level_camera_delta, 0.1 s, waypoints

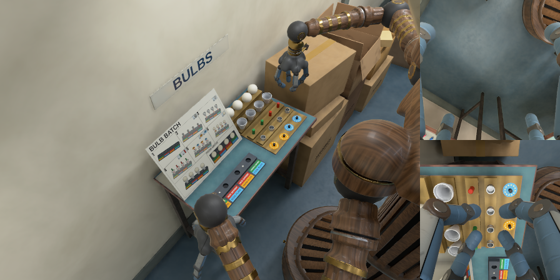R 276 1009 1108, 0 100 0, 8 0 -100, 45, tips 0 -32 179, 32 0 178, 0 32 178, -32 0 178. L -75 957 315, 0 100 0, 67 0 75, 195, tips 0 110 179, 110 0 179, 0 -110 179, -110 0 179. Base. Camera 1219, -9 78 62, 99 11 0

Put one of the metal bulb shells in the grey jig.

R500512500500502500499t500500500i500500500m500500500r500500500 L500500500500500500500 B500500500
